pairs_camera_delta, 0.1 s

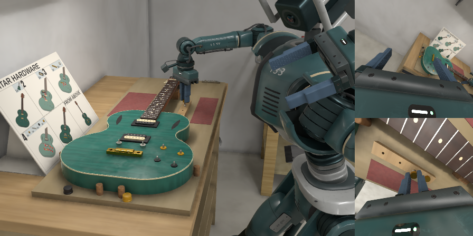R 30 -78 1572, 0 92 40, -56 -33 76, 17. L 182 -64 674, -89 39 25, -3 -61 80, 110. Base. Camera 616, 1 -92 -39

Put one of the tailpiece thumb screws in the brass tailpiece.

R: position x=-7 y=-13 z=-30 rotation rx=-0.3 ry=-4.5 rz=-2.0 grip=-17 | L: position x=+0 y=+0 z=+0 | base forward=+0 left=+0 turn_left=+0.0
